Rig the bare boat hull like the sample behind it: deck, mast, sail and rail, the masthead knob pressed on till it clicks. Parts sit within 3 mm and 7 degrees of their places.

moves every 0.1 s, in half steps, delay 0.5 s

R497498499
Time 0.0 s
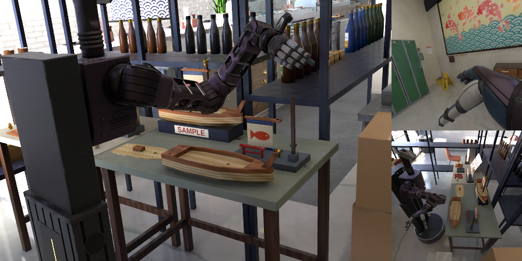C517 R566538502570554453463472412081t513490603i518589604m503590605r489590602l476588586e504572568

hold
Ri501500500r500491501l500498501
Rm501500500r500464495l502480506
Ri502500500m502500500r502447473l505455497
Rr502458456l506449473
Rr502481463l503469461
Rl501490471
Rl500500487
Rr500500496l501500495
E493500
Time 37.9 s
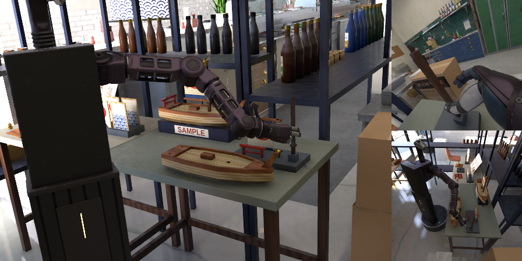C517 R576617601553542573581500441043t513512604i520567605m505567605r492534555l482533550e491557611

R496498502
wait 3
R503502507t500505500i500495500m500495500
R509506513499500502500
R513512520t500505500i500495500m500495500
R514512523t500504500i500495500m500495500
R512510519t500504500i500494500m500495500
R508506514t500504500i500494500m500495500
Rt500504500i500494500m500495500
Rt500504500i500494500m500495500
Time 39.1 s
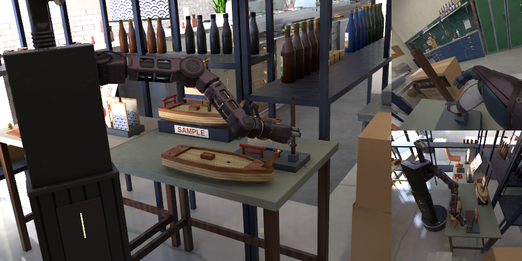C517 R577618603553542573581500441036t513515605i520563605m505563605r492534555l482533550e491558610

Rt500505500i500494500m500495500
Rt500505500i500494500m500495500
Rt500505500i500494500m500495500
Rt500505500i500494500m500495500
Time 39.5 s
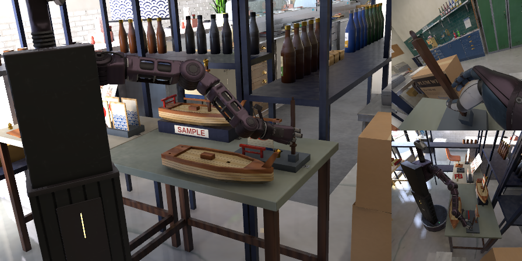C517 R579620606553543573581500441026t513519605i520557606m505558605r492534555l482533550e491560608

Rt499500500i500499499m500495500
Rt500502500i500498499m500498500
Rt500508498i499495499m500498499l500500499
Rt501514496i499493498m500497497r500500497l500500498
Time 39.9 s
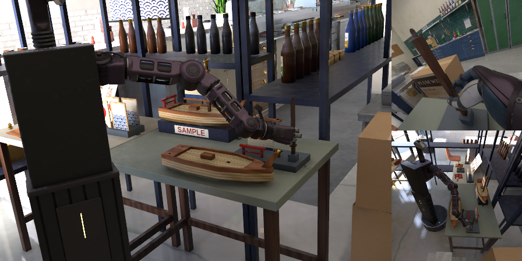C517 R580621607553543573581500441013t513525605i520549606m505551605r492534555l482533550e491560608

Rt501513496l501500498
Ri498492497m500495497l501500498
Rr500500498l501500498
R497488501r500500498
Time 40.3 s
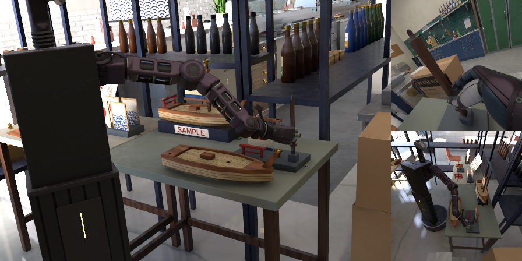C517 R580621607553543573581500441010t513525605i520547606m505547606r492534555l482533550e491560608

R497474501
R496456502500500500500m499495499r500500498l500500498
R496444502
R496440502
